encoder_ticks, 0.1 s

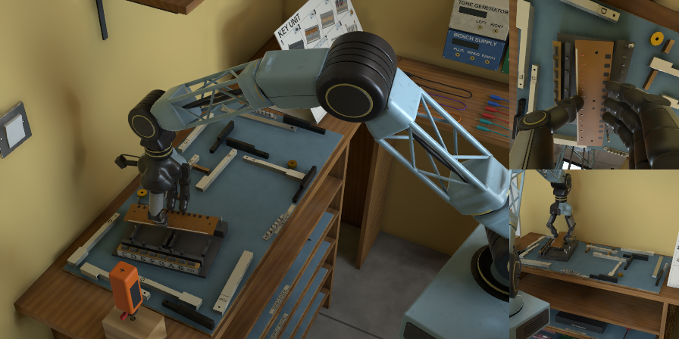R joints -37 41 -19 83 15 58 76, 753 315 106, 0 0 -100, 47 -88 0, 32, tips 0 -29 176, 30 26 178, 0 26 178, -30 26 178. Torso joints 444. Camera -124 1021 1223, 49 -57 -67, -76 -65 0
1631,2516,1832,2998,2213,2707,2917,32,0,-29,176,30,26,178,0,26,178,-30,26,178,444

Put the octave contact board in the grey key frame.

1623,2534,1828,2997,2226,2690,2956,17,0,-23,174,30,23,177,0,23,177,-30,23,177,444
